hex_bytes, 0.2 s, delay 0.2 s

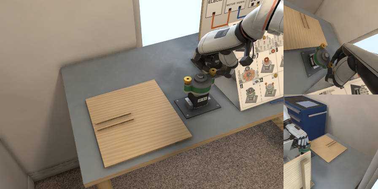R 209 512 652, 15 97 21, -81 0 59, 7, tips 24 46 153, 25 86 154, 9 62 101, -14 57 91, -30 56 82. Camera 635, -5 67 74, 100 7 0

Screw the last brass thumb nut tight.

8007ED7F688F7FCA15FFF7F97E18227F78208218018017E18018057E07FD8067EE
